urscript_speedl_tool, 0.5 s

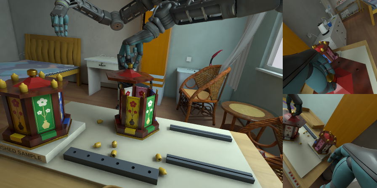R -412 -2 835, 0 100 0, 11 0 -99, 63, tips 15 8 124, 23 86 125, 6 86 126, -10 40 66. L -38 94 590, -7 100 -2, 96 7 27, 18, tips 15 -30 124, 24 -62 125, 6 -62 125, -10 -43 56. Base. Camera 1143, 3 34 94, 100 -8 0

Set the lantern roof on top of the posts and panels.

speedl(in_tool([0.000, 0.000, 0.000, 0.00, 0.00, 0.00]), a=5) # right
rq_move(88) # right
set_thumb([0.000, 0.000, 0.000]) # right
set_index([0.000, 0.000, 0.000]) # right
set_middle([0.000, 0.000, 0.000]) # right
set_ring([0.000, 0.000, 0.000]) # right
speedl(in_tool([-0.068, 0.058, 0.018, 0.00, 0.00, 0.00]), a=5) # left
rq_move(247) # left
set_thumb([0.000, 0.000, 0.000]) # left
set_index([0.000, 0.000, 0.000]) # left
set_middle([0.000, 0.000, 0.000]) # left
set_ring([0.000, 0.000, 0.000]) # left
set_base([0.000, 0.000, 0.000])
